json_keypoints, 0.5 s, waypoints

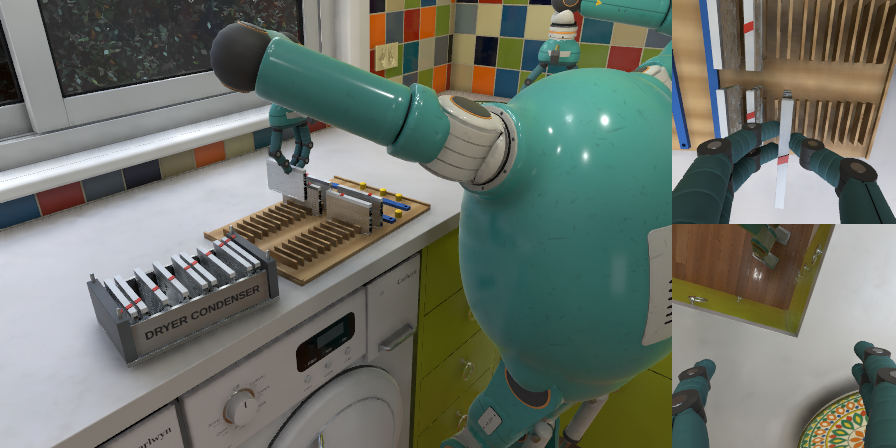R 311 -348 201, 1 1 -100, 84 54 1, 126, tips 0 -75 146, 12 74 147, -12 74 147. L 452 299 137, 0 0 -100, -27 96 0, 5, tips 0 12 145, 12 -10 147, -12 -11 146. Base. Camera -514 767 525, 77 -46 -45, -52 -85 -3
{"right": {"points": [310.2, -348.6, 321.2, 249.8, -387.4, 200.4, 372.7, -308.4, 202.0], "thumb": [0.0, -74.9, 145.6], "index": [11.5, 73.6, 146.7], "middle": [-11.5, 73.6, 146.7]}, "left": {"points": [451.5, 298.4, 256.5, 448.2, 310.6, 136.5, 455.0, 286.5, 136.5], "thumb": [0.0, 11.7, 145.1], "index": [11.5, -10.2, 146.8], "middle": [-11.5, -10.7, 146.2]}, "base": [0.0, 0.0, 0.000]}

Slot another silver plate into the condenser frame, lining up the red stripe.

{"right": {"points": [309.9, -348.8, 321.4, 249.4, -387.5, 200.7, 372.2, -308.4, 202.2]}, "left": {"points": [395.2, 377.5, 304.1, 392.4, 387.4, 184.1, 397.7, 368.1, 184.1], "thumb": [0.0, -0.4, 139.8], "index": [11.5, -0.1, 143.0], "middle": [-11.5, -2.1, 142.7]}, "base": [-0.1, -0.3, 0.000]}
